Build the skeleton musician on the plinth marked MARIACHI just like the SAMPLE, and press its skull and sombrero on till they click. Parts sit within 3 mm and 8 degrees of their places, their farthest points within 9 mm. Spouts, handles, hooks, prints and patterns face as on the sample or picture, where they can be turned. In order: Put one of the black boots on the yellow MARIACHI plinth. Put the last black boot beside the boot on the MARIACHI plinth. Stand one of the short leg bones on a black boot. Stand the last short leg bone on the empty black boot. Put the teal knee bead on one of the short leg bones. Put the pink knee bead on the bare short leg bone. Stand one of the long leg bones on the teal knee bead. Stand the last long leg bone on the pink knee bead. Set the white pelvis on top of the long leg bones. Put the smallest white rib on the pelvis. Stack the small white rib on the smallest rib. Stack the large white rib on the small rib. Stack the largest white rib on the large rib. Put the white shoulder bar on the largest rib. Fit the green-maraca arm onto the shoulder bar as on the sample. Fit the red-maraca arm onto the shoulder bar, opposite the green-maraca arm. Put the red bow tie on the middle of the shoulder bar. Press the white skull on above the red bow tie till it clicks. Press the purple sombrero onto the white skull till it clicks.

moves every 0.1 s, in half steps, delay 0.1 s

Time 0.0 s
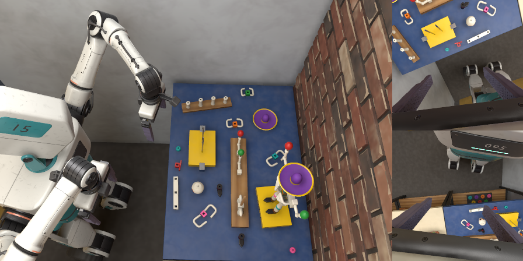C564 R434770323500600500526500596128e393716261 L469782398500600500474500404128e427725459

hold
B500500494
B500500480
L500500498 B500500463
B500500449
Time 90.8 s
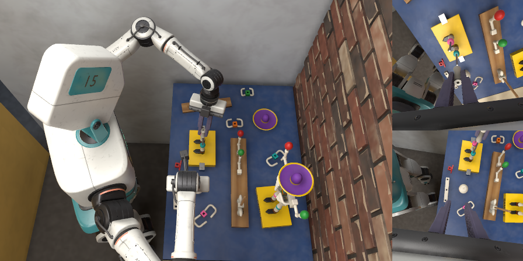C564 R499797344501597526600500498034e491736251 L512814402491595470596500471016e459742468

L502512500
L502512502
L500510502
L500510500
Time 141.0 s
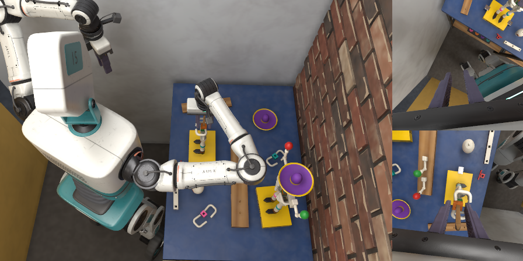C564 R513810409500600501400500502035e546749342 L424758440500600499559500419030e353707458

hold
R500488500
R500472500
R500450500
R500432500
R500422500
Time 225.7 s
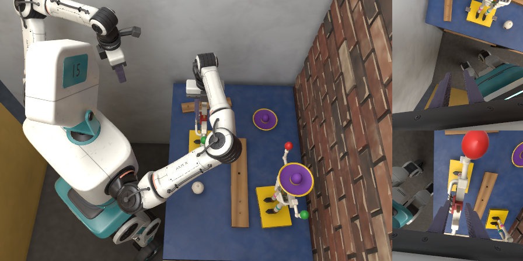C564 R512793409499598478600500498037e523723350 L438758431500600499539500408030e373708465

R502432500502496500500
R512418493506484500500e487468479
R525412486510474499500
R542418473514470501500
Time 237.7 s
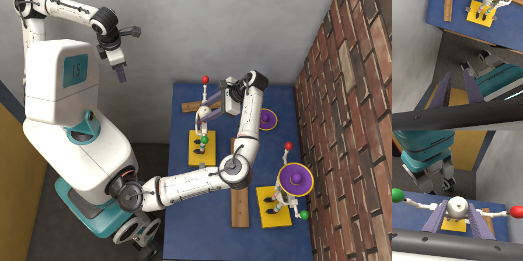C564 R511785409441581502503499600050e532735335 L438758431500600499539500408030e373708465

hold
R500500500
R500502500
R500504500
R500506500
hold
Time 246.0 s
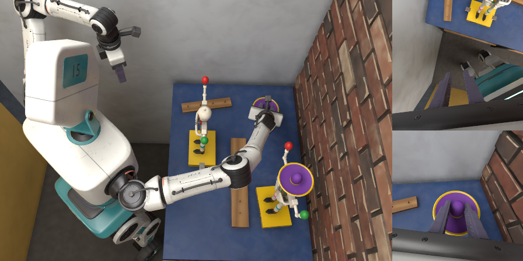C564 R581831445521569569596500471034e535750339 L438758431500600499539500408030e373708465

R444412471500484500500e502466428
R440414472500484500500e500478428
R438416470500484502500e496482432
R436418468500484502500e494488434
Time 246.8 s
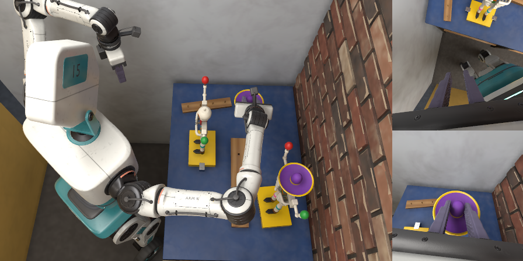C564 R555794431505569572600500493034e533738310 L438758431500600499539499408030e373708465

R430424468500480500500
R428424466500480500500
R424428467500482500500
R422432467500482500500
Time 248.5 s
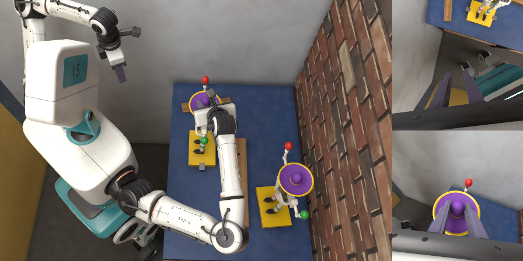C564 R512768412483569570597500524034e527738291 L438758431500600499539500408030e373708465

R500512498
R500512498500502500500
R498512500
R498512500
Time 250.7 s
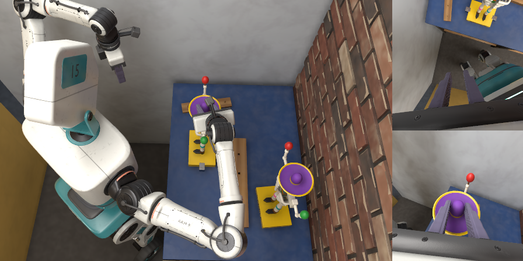C564 R512775411483567572597499523035e527742289 L438758430500600500539500408030e373708465

R500508500e500486508
R500500500e498484506
R500492500
R500490500
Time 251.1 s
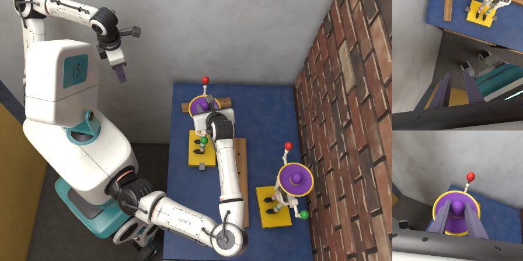C564 R512775411483569570597500523035e526740290 L438758431500600499539500408030e373708464

hold
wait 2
R500500500
R500504500
hold
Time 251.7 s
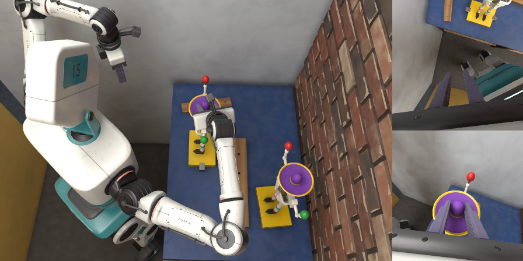C564 R512774411483569570597500523035e527739290 L438758431500600499539500408030e373708464

R500504500
hold
R498500498500500500514
hold
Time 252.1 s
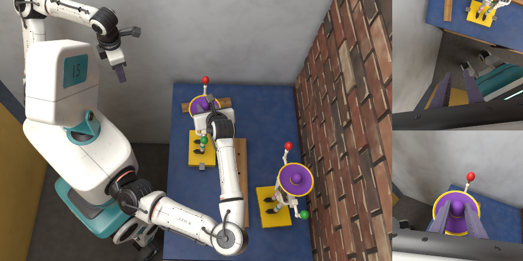C564 R512775411483569570597500523035e527740290 L438758431500600499539500408030e373708464

R500500500
hold
hold
hold
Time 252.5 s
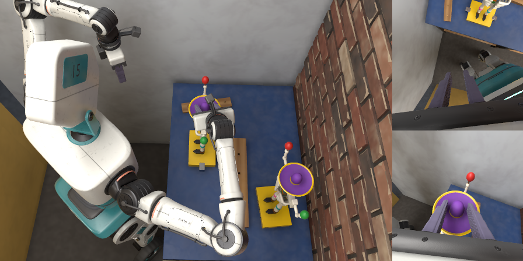C564 R512775411483569570597500523049e527740290 L438758431500600499539500408030e373708464

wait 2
R500488500
R500474500
R500456500
R500440498
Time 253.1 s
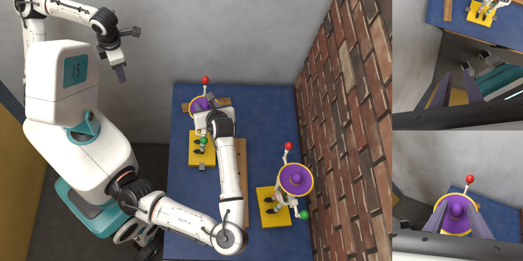C564 R512769411483569570597500523049e526738290 L438758431500600499539500408030e373708464

R499424488494500498500
R499418476486502497500e489450517
R495422458480504495500e483446513
R494430438476506495500e480452507
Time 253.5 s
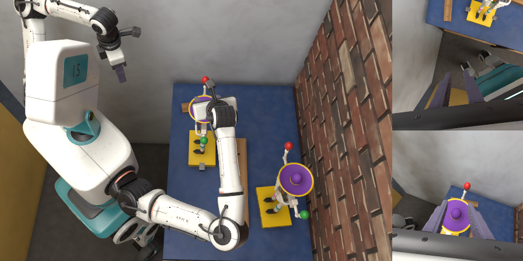C564 R512753406486576564598500521049e524729293 L438758431500600499539500408030e373708465

R495436424474506496500
R495444418474508496500e486474503
R495450414476510495500
R497456410478510495500
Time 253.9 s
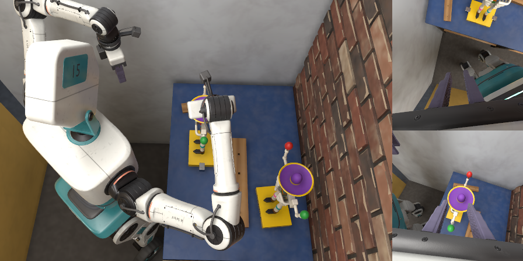C564 R510741391491586551599500516049e521724293 L438758431500600499539500408030e373708465

R496464408482508497500e493496488
R497476410484508499500e497508484
R501496422488508499500
R500514440492506500500
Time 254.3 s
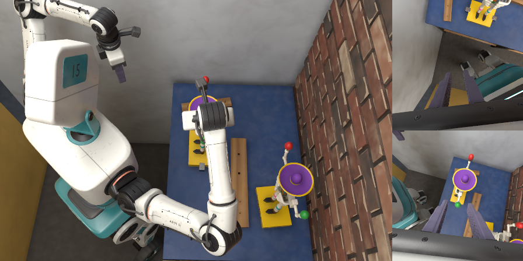C564 R510734371496591541600500510049e519723290 L438758431500600499539500408030e373708465

R500520466
R501518486500502500500
R502512496
hold
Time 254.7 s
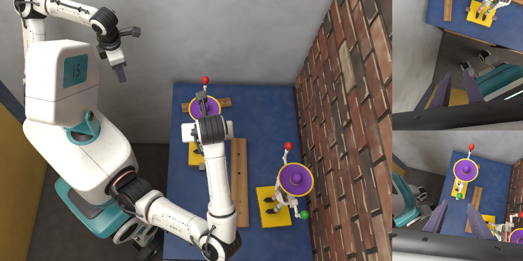C564 R510738365497592539600500507049e519728285 L438758431500600499539500408030e373708464

hold
hold
hold
hold
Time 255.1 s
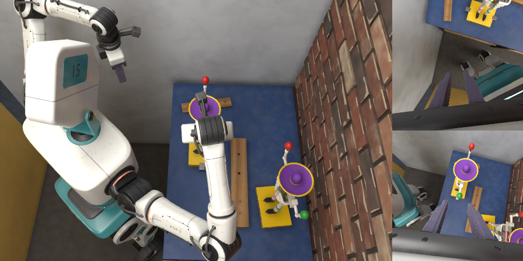C564 R510738365497592539600500507049e519728285 L438758431500600499539500408030e373708464

hold
hold
hold
hold
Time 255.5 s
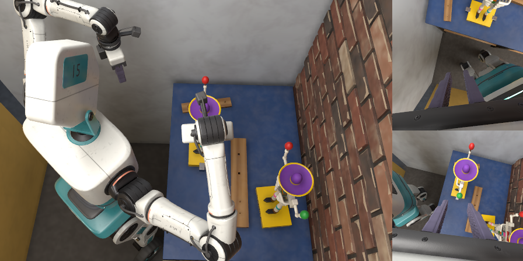C564 R510738365497592539600500507049e519728285 L438758431500600499539500408030e373708464

done
